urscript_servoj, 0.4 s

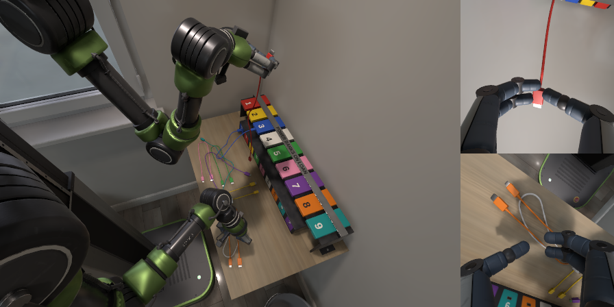R joints -34 -15 101 -40 -85 -90, 352 -122 65, 0 0 -100, -60 80 0, 20, tips 0 -19 130, 12 18 131, -12 18 131. L joints -38 22 141 -80 -111 -92, 517 113 592, 86 7 -50, -8 100 0, 6, tips 0 16 127, 12 -4 131, -12 -12 131. Torso joints 779. Base. Camera 258 -328 910, 20 54 -82, 94 -33 1
servoj([-0.5982, -0.2665, 1.7679, -0.7025, -1.4873, -1.5629]) # right
rq_move(215) # right
set_thumb([0.000, -0.019, 0.130]) # right
set_index([0.012, 0.018, 0.131]) # right
set_middle([-0.012, 0.018, 0.131]) # right
servoj([-0.6606, 0.3901, 2.4556, -1.3899, -1.9300, -1.6123]) # left
rq_move(242) # left
set_thumb([0.000, 0.016, 0.127]) # left
set_index([0.012, -0.004, 0.131]) # left
set_middle([-0.012, -0.012, 0.131]) # left
set_torso([0.779])
set_base([0.000, 0.000, 0.0000])

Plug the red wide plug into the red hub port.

servoj([-0.5987, -0.2672, 1.7696, -0.7027, -1.4881, -1.5632]) # right
rq_move(214) # right
set_thumb([0.000, -0.020, 0.129]) # right
servoj([-0.6605, 0.3917, 2.4563, -1.3906, -1.9307, -1.6142]) # left
rq_move(255) # left
set_thumb([0.000, 0.009, 0.125]) # left
set_index([0.012, 0.003, 0.126]) # left
set_middle([-0.012, -0.005, 0.127]) # left
set_base([0.000, 0.000, 0.0001])
